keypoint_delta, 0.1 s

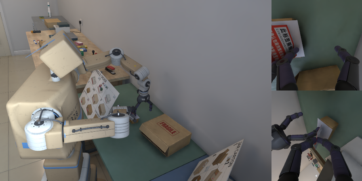R 14 786 1077, 31 54 78, -57 77 -30, 0, tips 0 -6 145, 0 5 146. L 95 816 1133, 4 100 3, 88 -5 47, 104, tips 0 60 146, 0 -60 146. Base. Camera 1684, 3 50 87, 100 -5 0

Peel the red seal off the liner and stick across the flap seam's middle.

R498490497t500514492i500478487 L499504499499497500507501504t500499500i500501502 B500500500
